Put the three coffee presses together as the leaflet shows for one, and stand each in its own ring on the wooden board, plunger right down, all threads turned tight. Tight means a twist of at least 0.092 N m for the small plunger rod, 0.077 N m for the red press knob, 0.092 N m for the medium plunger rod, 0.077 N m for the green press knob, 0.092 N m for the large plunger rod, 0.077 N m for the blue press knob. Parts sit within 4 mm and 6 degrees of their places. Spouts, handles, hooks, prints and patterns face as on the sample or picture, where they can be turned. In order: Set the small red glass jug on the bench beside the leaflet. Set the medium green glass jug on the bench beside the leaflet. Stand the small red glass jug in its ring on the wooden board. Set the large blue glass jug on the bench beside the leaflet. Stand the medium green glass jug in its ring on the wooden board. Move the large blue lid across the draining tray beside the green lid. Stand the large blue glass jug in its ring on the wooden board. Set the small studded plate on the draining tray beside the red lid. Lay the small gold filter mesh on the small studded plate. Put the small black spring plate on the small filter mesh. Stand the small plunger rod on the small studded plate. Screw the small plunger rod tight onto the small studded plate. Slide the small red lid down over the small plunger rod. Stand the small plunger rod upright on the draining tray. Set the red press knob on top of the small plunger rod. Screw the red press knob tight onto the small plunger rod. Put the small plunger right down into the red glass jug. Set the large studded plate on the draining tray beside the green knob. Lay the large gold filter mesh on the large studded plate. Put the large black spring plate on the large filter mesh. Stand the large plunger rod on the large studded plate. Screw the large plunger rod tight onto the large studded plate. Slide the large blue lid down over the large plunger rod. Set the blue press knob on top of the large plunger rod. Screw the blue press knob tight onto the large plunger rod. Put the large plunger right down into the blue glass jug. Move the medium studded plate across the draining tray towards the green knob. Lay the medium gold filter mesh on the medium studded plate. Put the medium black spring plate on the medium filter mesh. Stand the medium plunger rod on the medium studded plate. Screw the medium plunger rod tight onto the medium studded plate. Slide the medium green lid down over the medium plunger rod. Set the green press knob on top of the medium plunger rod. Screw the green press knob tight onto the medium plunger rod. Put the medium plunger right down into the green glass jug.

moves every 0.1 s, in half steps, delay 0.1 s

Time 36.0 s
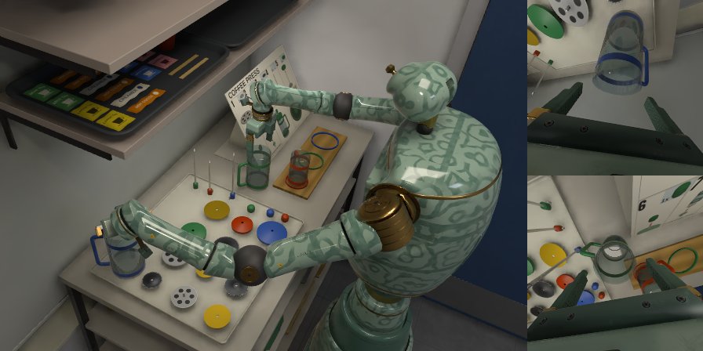C543 R509760562500600500556500583105e577724578 L419750458467574559413500451110e506727412

hold
hold
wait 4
R503504498 L498504501
R505510496 L497512505
R505520496 L493520511
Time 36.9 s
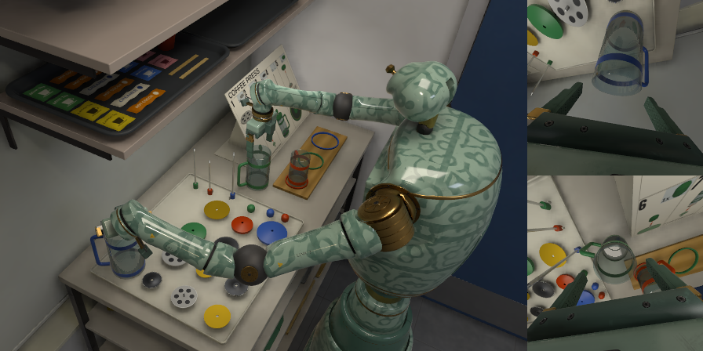C543 R510761561500600500556500583105e577724578 L419752459467574559413500451110e506727412

R503526495 L491526515
R502530496 L491526515
R502530499 L493524513
R503522500 L494518512
R502514499 L496512508
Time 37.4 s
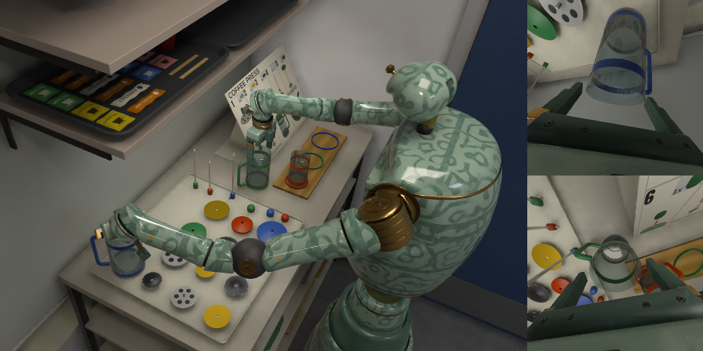C543 R510768561500600500556500583105e578729577 L417758462468574559413500452110e506726416

hold
hold
hold
R501498502500500500471 L501498502500500500481
hold
